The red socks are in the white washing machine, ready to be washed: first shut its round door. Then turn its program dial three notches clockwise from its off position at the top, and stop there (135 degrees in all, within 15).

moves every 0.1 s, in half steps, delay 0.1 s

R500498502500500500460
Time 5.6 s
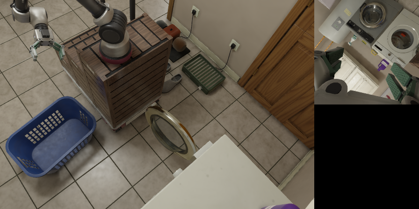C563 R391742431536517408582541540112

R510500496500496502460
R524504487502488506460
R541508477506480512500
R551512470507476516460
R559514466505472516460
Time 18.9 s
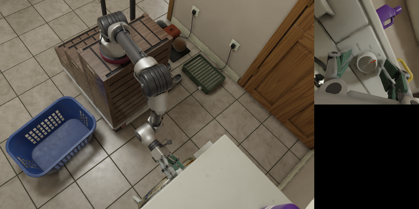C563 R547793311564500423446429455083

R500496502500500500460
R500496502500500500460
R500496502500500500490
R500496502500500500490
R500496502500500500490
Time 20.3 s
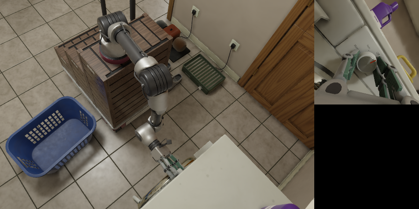C563 R547793311564500423438441448049

R502496500569498420500
R502496500569498418500
R502496500569500418500
R502496500569500418500
R502496500569498418500
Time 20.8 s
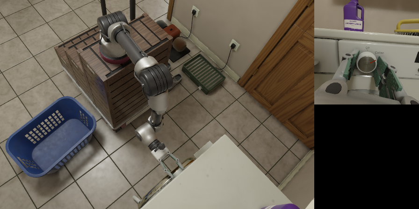C563 R547793311564500423427530439048

R500496500569498418500
R500496500569500418500
R500496500567500420500
R502498500554500434500
R502498500540500451500
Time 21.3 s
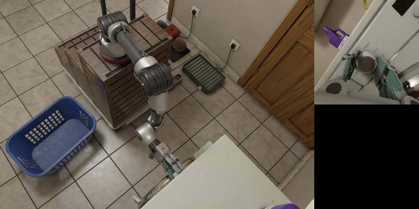C563 R547792311564500423478596482048

R502498500521500475500
hold
hold
R502498498500500500535
hold
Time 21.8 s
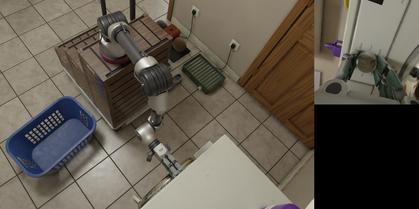C563 R547792311564500423501600500048

hold
hold
hold
hold
R498496506
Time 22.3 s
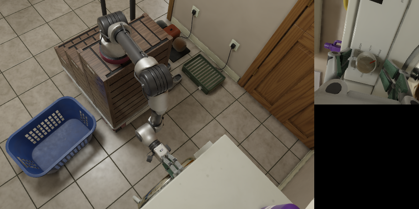C563 R547793311564500423501600500084

R487496516
R475494529502500500500
R460494547510500506500
R452494560517500515500
R450490562523498521500
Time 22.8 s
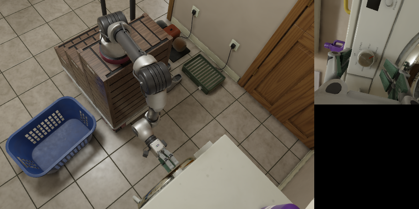C563 R541793318564506423497600505084

R454488556525498523500
R464488543521500519500
R477492529517500515500
R489494516
R496494506
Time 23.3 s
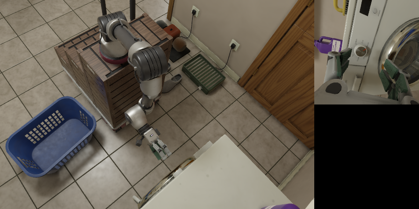C563 R532791330561530427482595524084

hold
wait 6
R500496502500500502500
hold
R500496502500500500500
hold
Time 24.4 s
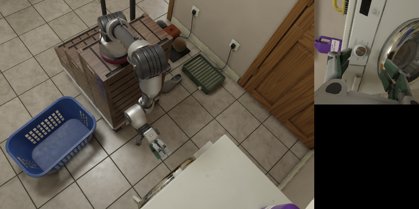C563 R531791330561531427481595524084

hold
hold
hold
hold
hold
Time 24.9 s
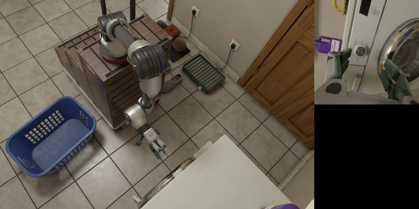C563 R531791330561531427481595524084

done
